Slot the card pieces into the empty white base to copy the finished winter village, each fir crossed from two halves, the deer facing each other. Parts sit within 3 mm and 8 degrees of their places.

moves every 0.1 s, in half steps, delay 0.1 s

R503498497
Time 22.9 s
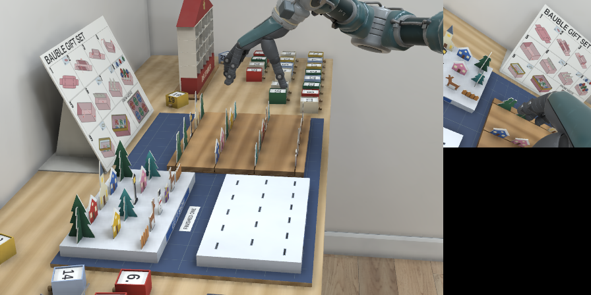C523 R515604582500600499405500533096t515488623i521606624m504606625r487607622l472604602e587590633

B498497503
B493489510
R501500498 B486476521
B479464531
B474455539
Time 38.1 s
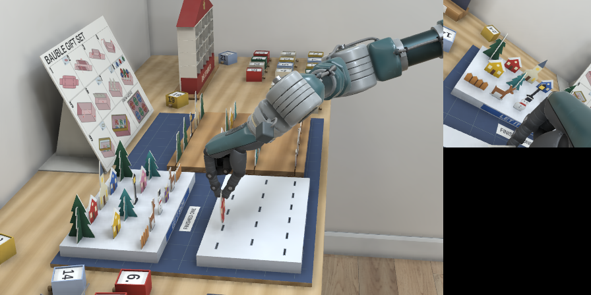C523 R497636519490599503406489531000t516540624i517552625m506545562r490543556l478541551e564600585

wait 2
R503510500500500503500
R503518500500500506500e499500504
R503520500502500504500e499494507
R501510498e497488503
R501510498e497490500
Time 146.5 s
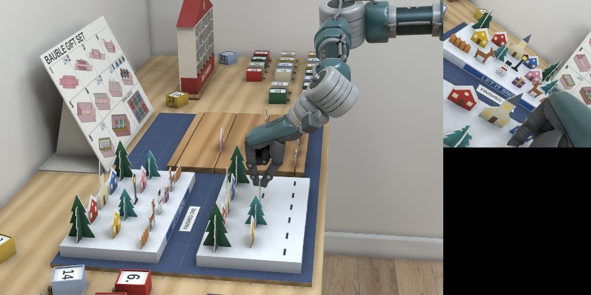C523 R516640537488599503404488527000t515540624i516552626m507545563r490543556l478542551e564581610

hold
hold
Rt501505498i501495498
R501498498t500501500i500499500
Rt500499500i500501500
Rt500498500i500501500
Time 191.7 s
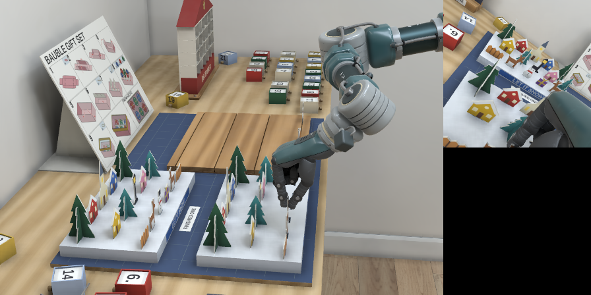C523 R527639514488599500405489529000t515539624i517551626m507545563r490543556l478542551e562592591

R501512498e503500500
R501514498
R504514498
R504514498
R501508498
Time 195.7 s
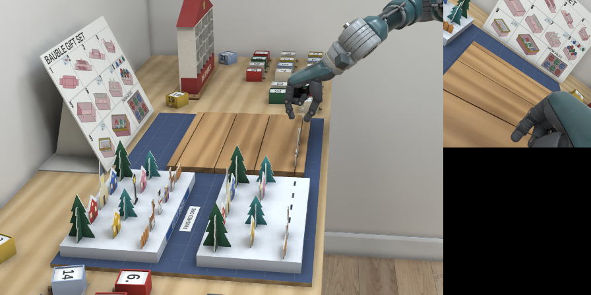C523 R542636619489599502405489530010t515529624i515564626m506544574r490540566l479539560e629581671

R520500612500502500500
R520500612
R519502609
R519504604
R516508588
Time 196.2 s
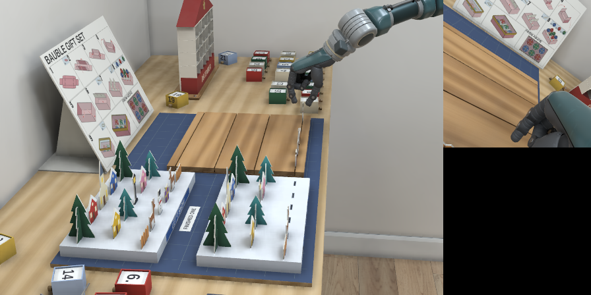C523 R546637647489599502405489531010t515529624i515564626m506544574r490540566l479539560e651577673

R513510564
R509510539
R505506515
hold
R501498496
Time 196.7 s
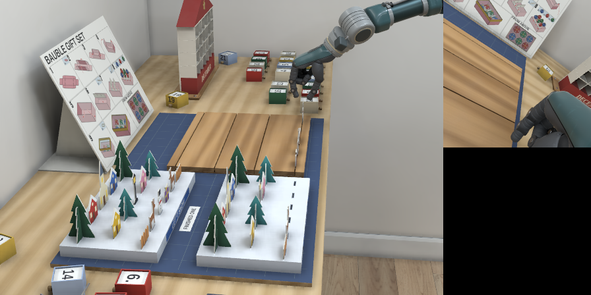C523 R548639663489599502405489531010t515529624i515564626m506544574r490540566l479539560e657575672

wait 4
R501498496
hold
hold
hold
R501514498t500504500i500494500
R501528498503502500500
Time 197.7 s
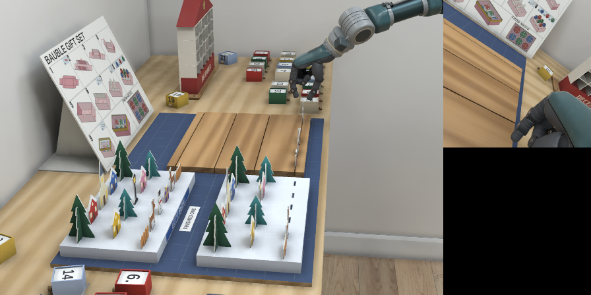C523 R548639662489599502405489531010t515529624i515564626m506544574r490540566l479539560e657575672

R503532497t500504500i501493500
R503522497t500504500i501493500
R503512497t500504500i501494500
R501504498t500504500i501494499
Rt500504500
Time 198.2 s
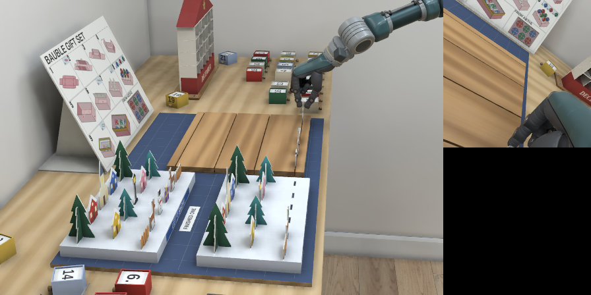C523 R548645662489599503406489531000t515536624i516554626m506544574r490540566l479539560e655576672

Rt500504500
Rt500502499i500497499
Rt501505498i501493498m500500498r500500498l500501498
Rt501508497i502489496m500500497r500500497l500500497
Rm500500497
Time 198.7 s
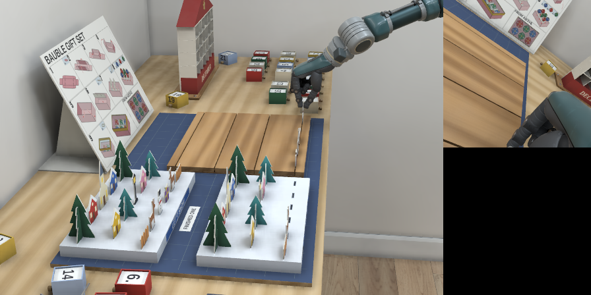C523 R548645662489599503406489531000t515538624i517551625m506544573r490540565l479539559e655576672

Rt501509497m500500497r500500497l501500497
R503486497m500500497r500500497
R503470497m500500497r500500497l501501498
R500448487t501509497m500500497r500500497l500500498
R498428472
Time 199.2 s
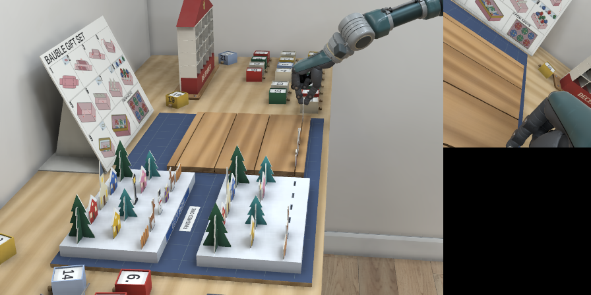C523 R548642662489599503406488531000t515538624i518550625m506544568r490540561l479540555e656575672

R492424445m500500497r500501497l500500498
R488434416
R485456392m500500497l500501498
R481474381r499501498
R480488380
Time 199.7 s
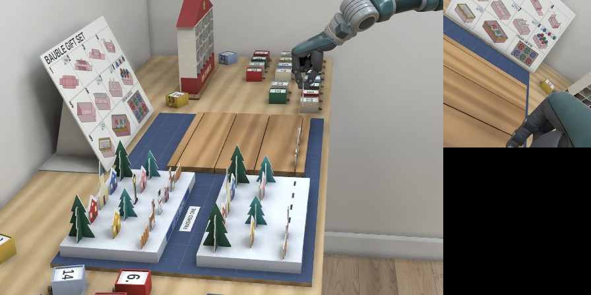C523 R546627644489599503406488531000t515538624i518550625m506544564r491541557l479540552e652576673

R481498378m500501499r499501499l500501499
R483504379
R484506378
R481506378e383488476
R481506378
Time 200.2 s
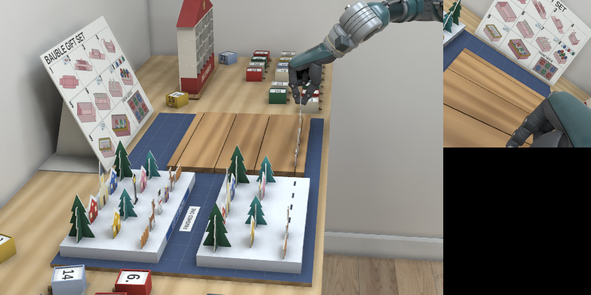C523 R541627614489599503406488531000t515538624i518550625m506545563r490542556l478541551e627581671

R481504381500500500500
R484508378
R483506379
R481506378e391512422
R482506377e397510411
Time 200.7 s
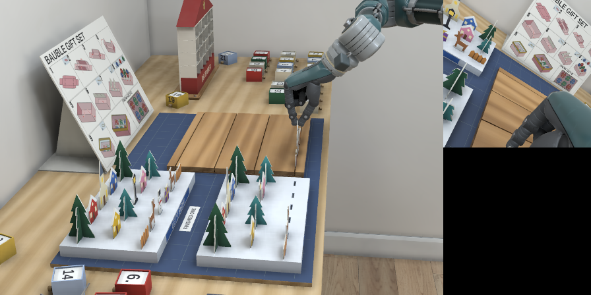C523 R537628584489599502406489531000t515538624i518550625m506545563r490542556l478541551e596581657

R484506378e406512403
R484508378e416514398
R483508379e427512398
R483510379499498502500e438514391
R483510379e448516389
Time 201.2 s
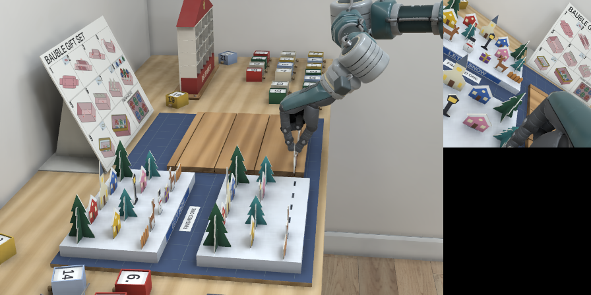C523 R533631554489599502406489531000t515538624i518550625m506545563r490542556l478541551e573584631

R483514385e458516390
R483520391e467514395
R488526410e478512412
R493530438e488514440
R496526468t502509497r500501500e496514468
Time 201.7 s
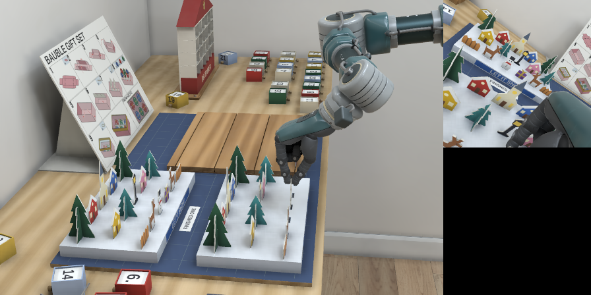C523 R529635528489599502405489531000t515538624i518550625m506545563r490542556l478541551e563588605

Re501514490
R501504498
hold
hold
hold
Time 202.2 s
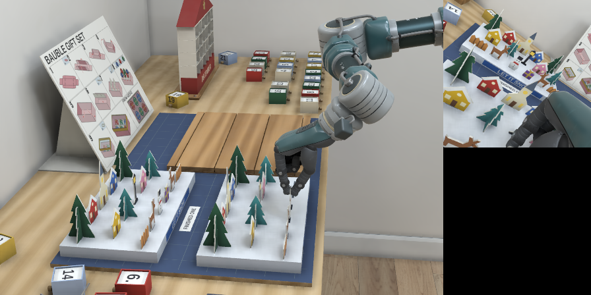C523 R529638525489599501405489531000t516538624i518550625m506545563r490543556l478541551e563590601

hold
hold
hold
R502500501
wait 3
R501504496503502500500
R501508496504502498500
